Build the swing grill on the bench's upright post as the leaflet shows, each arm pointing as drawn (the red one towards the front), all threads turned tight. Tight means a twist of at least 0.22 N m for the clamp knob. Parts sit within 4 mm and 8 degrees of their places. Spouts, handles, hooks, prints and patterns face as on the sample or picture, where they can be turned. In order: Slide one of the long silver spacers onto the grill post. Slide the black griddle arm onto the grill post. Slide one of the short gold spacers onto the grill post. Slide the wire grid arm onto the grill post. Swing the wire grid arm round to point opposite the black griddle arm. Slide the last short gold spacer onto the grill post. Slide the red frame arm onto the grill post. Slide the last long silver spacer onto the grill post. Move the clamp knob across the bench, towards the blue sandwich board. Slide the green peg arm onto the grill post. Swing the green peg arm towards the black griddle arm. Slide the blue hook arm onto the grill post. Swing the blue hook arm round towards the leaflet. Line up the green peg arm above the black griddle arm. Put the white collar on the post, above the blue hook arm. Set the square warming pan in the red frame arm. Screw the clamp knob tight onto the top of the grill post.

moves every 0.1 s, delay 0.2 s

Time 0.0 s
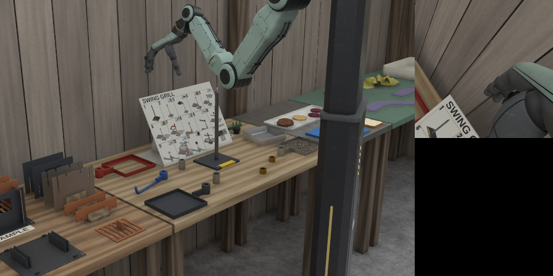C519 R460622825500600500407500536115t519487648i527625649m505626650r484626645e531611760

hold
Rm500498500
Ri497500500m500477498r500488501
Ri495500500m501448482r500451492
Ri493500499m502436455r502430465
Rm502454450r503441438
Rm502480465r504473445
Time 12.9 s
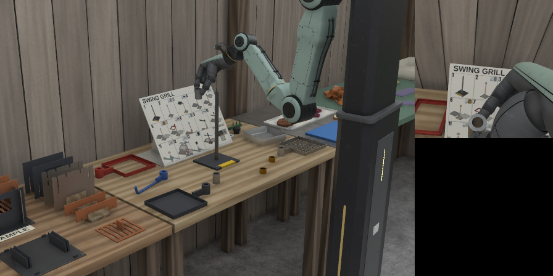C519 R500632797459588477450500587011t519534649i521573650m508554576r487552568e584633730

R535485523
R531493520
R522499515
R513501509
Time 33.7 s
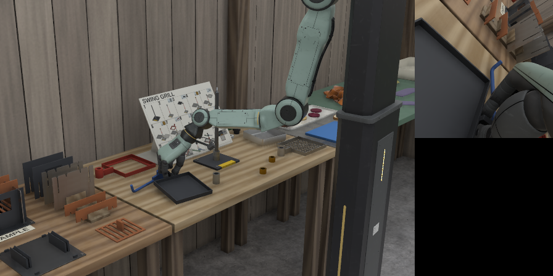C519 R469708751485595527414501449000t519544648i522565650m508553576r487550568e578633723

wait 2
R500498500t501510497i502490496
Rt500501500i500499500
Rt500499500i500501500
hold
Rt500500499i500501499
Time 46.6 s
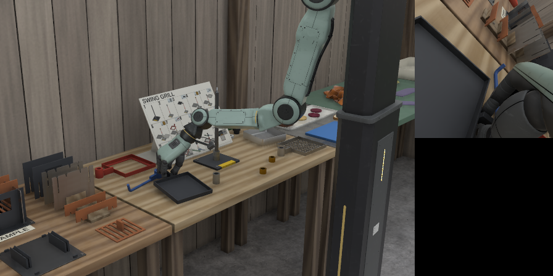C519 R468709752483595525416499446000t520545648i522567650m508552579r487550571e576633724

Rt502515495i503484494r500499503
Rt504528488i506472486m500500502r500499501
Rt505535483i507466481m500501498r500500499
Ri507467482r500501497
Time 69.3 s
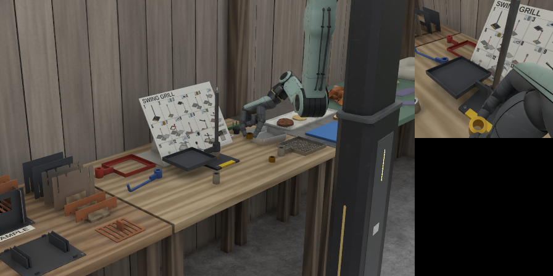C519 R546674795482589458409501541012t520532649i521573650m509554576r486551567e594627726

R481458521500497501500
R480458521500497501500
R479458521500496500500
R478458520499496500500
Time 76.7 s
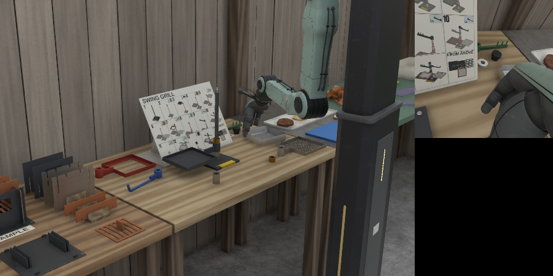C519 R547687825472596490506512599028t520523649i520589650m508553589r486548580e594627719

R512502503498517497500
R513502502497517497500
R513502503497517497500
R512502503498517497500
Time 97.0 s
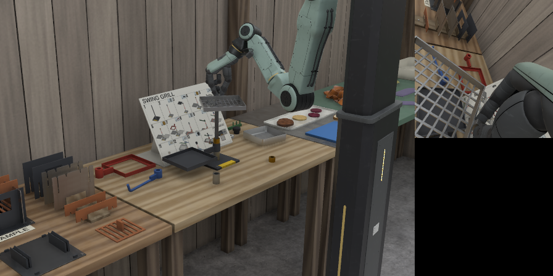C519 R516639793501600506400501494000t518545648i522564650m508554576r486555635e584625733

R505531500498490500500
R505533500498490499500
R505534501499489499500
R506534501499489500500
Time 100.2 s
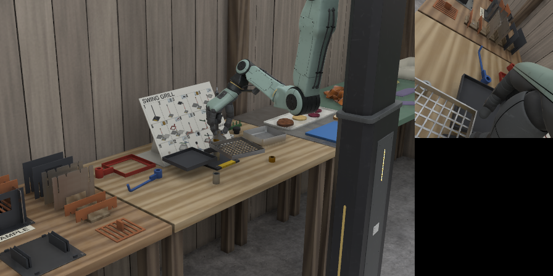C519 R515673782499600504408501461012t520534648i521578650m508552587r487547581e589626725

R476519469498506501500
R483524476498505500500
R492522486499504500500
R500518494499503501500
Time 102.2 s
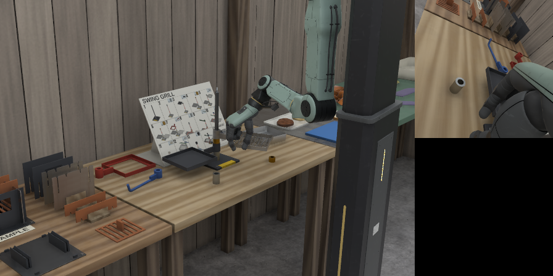C519 R539686777499600500404499473011t519535649i521578650m508552589r487548580e597627709

R515500521
R514500522
R512500523
R511500524
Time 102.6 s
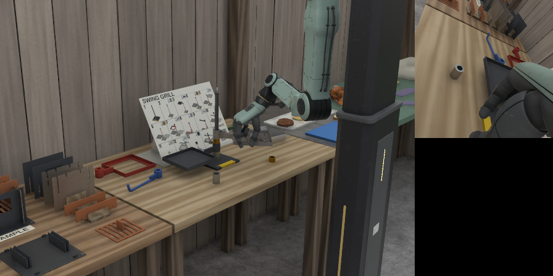C519 R546686785500600500404500473011t520535649i521578650m508552589r487548580e595627716

R509500524
R508500523
R507500522
R506500520
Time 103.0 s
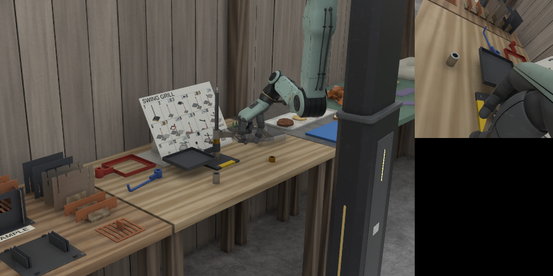C519 R550686795500600500404500473012t520534649i521578650m508552589r487548580e594627723

R505499518i500499500
R504500515
R502500513
R501500511
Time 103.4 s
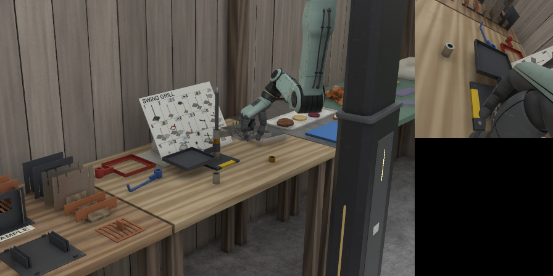C519 R553686804500600500404500473011t520534649i521578650m508552589r487548580e593626732

R501500509
R501500508
R500499506
R500499505
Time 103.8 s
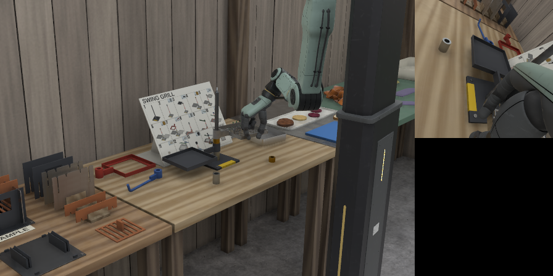C519 R554686808500600500404500473011t520534649i521577650m508552589r487548580e592625737

R500500503
R500500502
hold
hold
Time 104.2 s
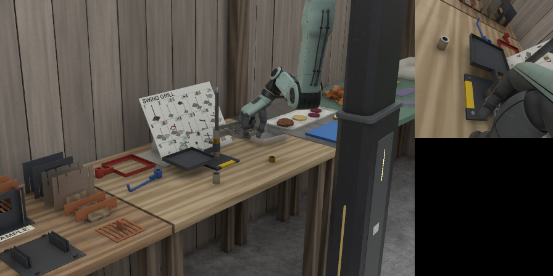C519 R554686810500600500404500473011t520534649i521577650m508552589r487548580e592625738

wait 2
R500500501
hold
R500500502
R500500502
R500500502
hold
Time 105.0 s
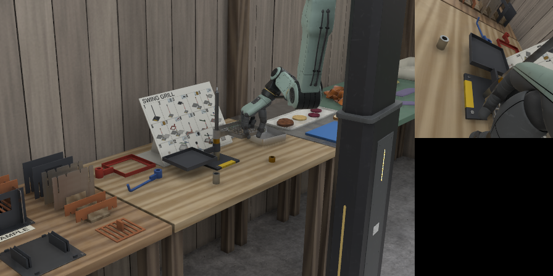C519 R554686810500600500404500473011t520534649i521577650m508552589r487548580e592624739

R500500501
hold
hold
hold
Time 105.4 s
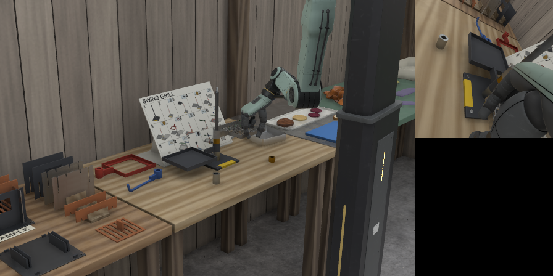C519 R554686811500600500404500473011t520534649i521577650m508552589r487548580e592624739

R501499499t500497500i499504500
R503497497t500493500i499507500
R505493495t500490500i499510500
R507489495500501500500t500489500i499511500
R509487496499503500500t500489500i500511500
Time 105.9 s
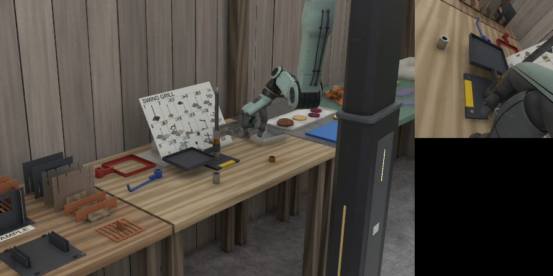C519 R554685810500600500404500473018t520530649i520582650m508552589r487548580e592624739

R510486496497505499500t500492500i500508500
R511489499495507499500
R511492503493510499500
R512496506492512499500
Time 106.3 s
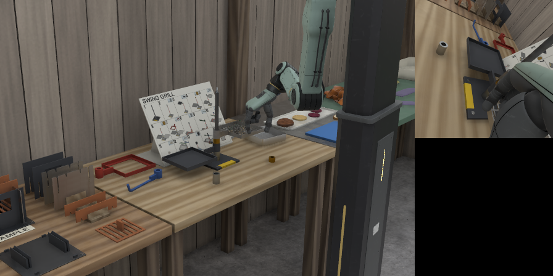C519 R559679808501600496402500480037t519517649i520595650m508552589r487548580e594625736

R513498506491514499500
R512499506491514499500
R512500506491514499500
R513500506491514500500
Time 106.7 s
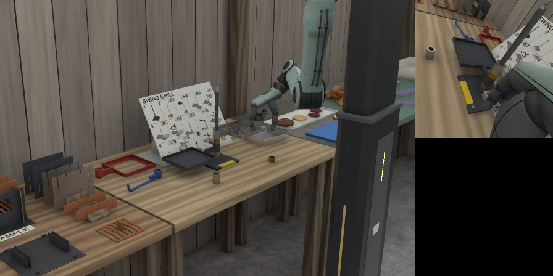C519 R565677810499599483400499500038t519517649i520595650m508552589r487548580e595624739

R513500506491514501500
R513500506491515501500
R513500506492514501500
R513500506492514502500
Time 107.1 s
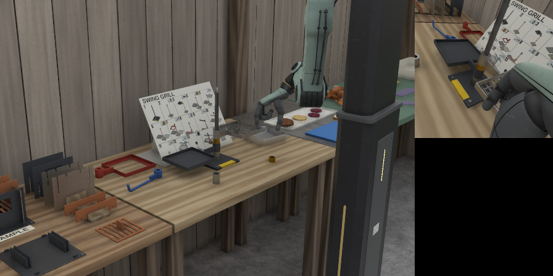C519 R570677812494595471402500520038t519517649i520595650m508552589r487548580e597624742

R513500505492514503500
R511500504494512503500
R509500503495510502500
R506500502496507501500
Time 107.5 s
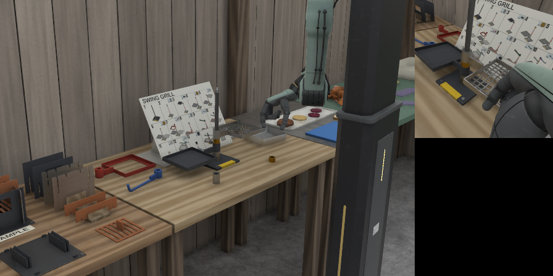C519 R575677814481590461409499542038t519517649i520595650m508552589r487548580e600623743

R504500502498504501500
hold
R500500500
hold
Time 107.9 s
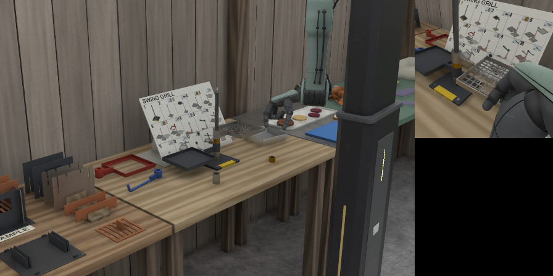C519 R577677815477588459413500549038t519517649i520595650m508552589r487548580e601623744

hold
R500502500
R500508500e500508500
R500515500e500517500
R500522499e500521500
R500526500e500520500
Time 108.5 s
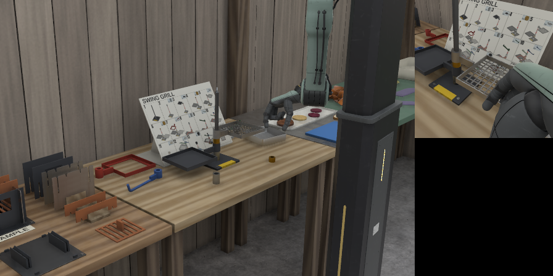C519 R577680815477588459413500549038t519517649i520595650m508552589r487548580e601627744

R500523500e500520500
R500519500e500520500
R500519500e500520500
R500520500e500520500
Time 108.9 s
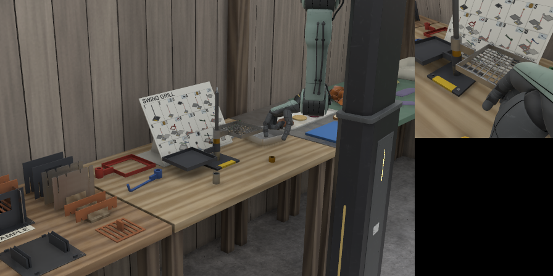C519 R577689815477588459413500549038t519517649i520595650m508552589r487548580e601633744

R500518500e500520500
R500512500e500519499
hold
hold
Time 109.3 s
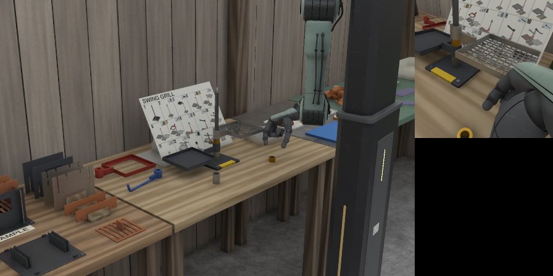C519 R577698815477588459413500549038t519517649i520595650m508552589r487548580e601642744

hold
hold
hold
R499502499t500505500i500498500
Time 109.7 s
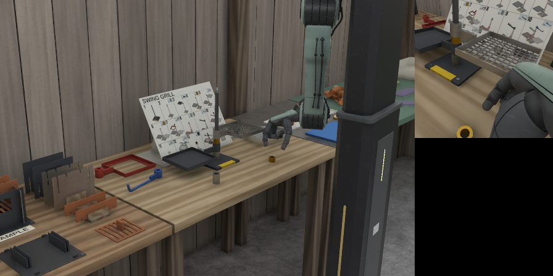C519 R577699815477588460413500549038t519517649i520595650m508552589r487548580e601645743

R499504498t500508500i500495500
R498508496499500500500
R497511495t500505500i500495500
R497513494t500504500i500495500
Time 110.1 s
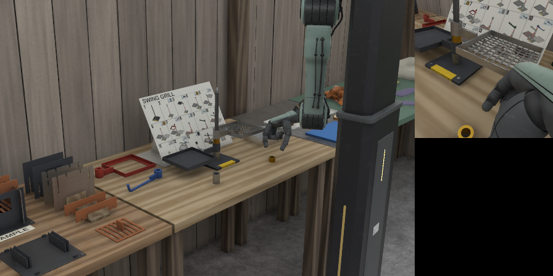C519 R577701814477588459413500549029t519524649i520591650m508552589r487548580e601645743

R497514494t500504500i500495500
R497513494t500504500i500495500
R497512495t500505500i500495500
R498510495500501499500t500505500i500495500
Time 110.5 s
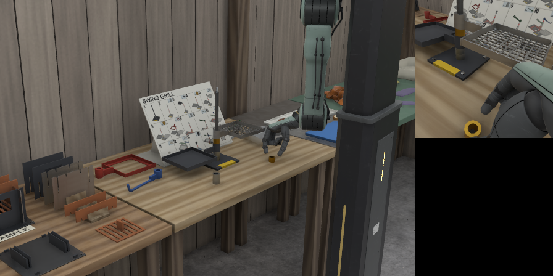C519 R575706811477588459413500549022t519528649i520586650m508552589r487548580e600646741

R498508496t500505500i500495500
R498505498t500505500i501494500
R499503498t500505500i501494500
R500502499t500505500i501494500
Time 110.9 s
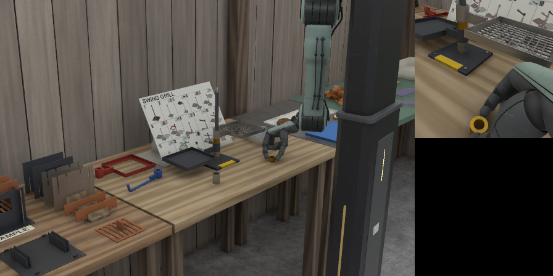C519 R574710810477588459413501549014t520533649i520581650m508552589r487548580e600646740

Rt500503499i500497499
Rt501507498i501493498m500500498r500500498
Rt501512496i502489496m500500496r500500496
Rt501513496i502488496
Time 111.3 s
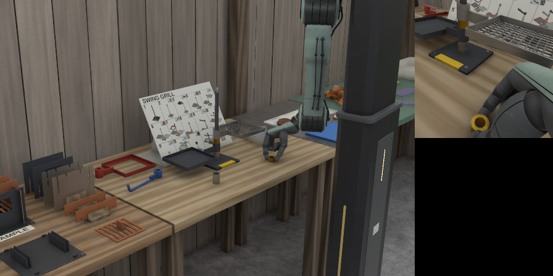C519 R574711810477588459413501549010t520536649i521578650m508552589r487548580e600646739

Rt501513496i502487496m500500496r500500496
Ri501488497m500500496r500500497
Rm500500496r500500497
R500499500m500500496r500500497
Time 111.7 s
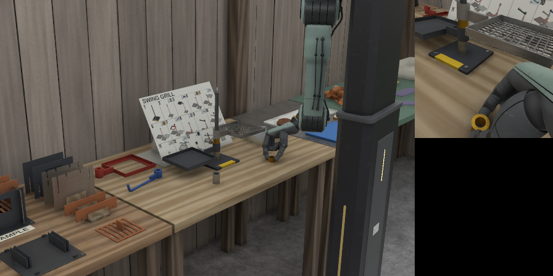C519 R574711810477588459413501549009t520537648i521577650m508552583r487548574e600646739

R500497500
R500494499i502487497m500500496r500501497
R498486497500502501500
R496476496500504501500m500501497r500501497
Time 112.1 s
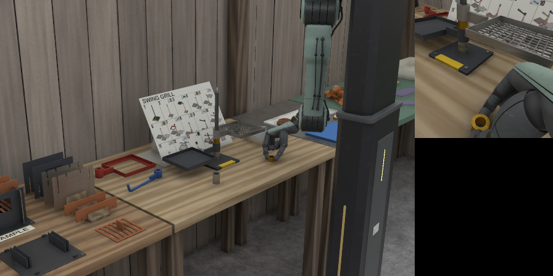C519 R574710809477588459413501549008t520537648i521577650m508552580r487548572e600646739

R493466494500505500500
R488458494500506501500m500501499r499501498
R482453496500506501500
R478451499500506500500
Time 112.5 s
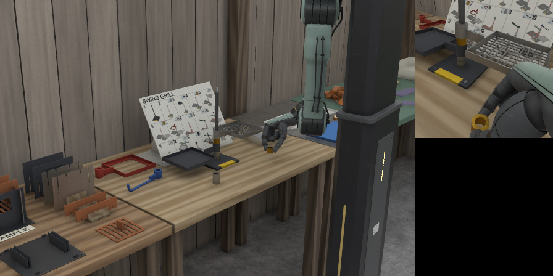C519 R572698808474588461416500555009t520537648i521577650m508553576r487550568e599647734

R475452502499505500500i502487496r500502499
R473453505499504501500
R471453507499503501500
R471454506499503501500
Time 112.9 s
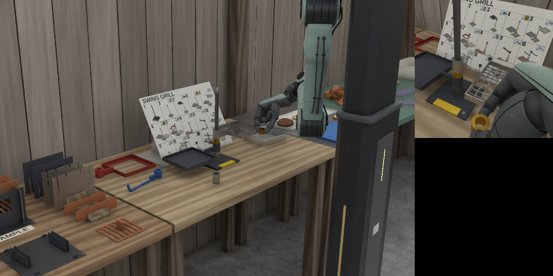C519 R562676808471589464422500562009t520537648i521577650m508554576r486552567e597648730

R470455506500503501500
R468456506500502501500
R467457506500502501500
R467457506500502501500
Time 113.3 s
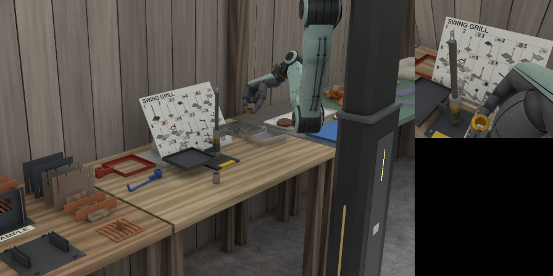C519 R548656811470588465424500565009t520537648i521577650m508554576r486552567e595647737

R465458504499502500500
R464460502499503500500
R467465500
R471471499500502501500
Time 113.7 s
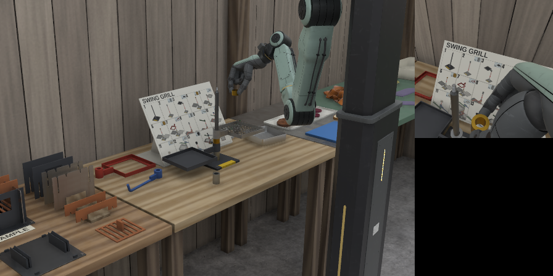C519 R531635813469588465427501568009t520537648i521577650m508554576r486552567e587642752

R479480498
R487488498
R494494499
hold
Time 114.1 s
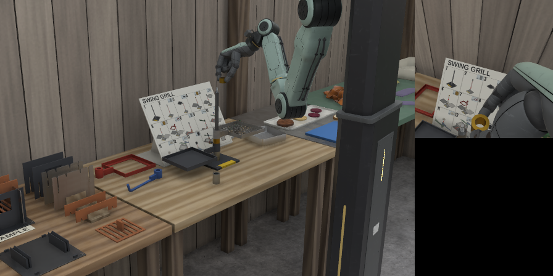C519 R521625813468588466428501570009t520537648i521577650m508554576r486552567e582639758

hold
hold
R499501498
R497502496
R494504493500501500500
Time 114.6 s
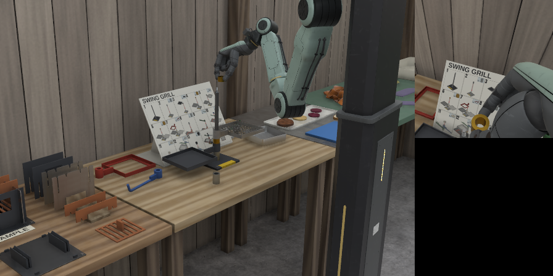C519 R521625813467588466428500570009t520537648i521577650m508554576r486552567e582639758

R492506491
R492509491
R494511493
R497514496
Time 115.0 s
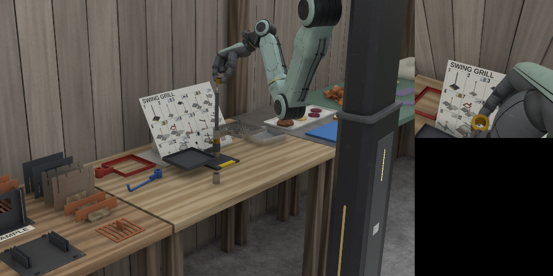C519 R518627810467588466429500570009t520537648i521577650m508554576r486552567e581640755

R498517498
R499521499
R500525500
R500532500
